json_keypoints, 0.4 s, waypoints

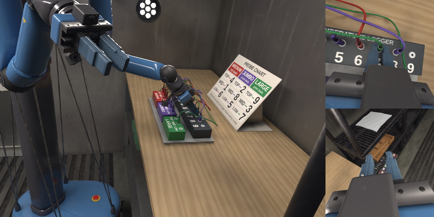R 522 -353 454, 89 -28 -37, -30 -95 0, 27. L 534 295 86, 53 37 -76, 57 -82 0, 10. Base. Camera 752 -704 581, -32 84 -44, 91 40 10
{"right": {"points": [415.3, -319.8, 498.1, 529.0, -330.7, 454.2, 515.0, -375.6, 454.4]}, "left": {"points": [470.5, 249.8, 177.6, 543.0, 282.1, 86.3, 525.5, 307.0, 86.3]}, "base": [0.0, 0.0, 0.000]}

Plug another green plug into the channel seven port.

{"right": {"points": [416.8, -319.5, 497.7, 530.4, -330.4, 453.6, 516.4, -375.3, 453.8]}, "left": {"points": [468.8, 251.9, 160.0, 534.2, 286.8, 65.1, 522.6, 303.6, 65.5]}, "base": [0.1, -0.6, 0.000]}
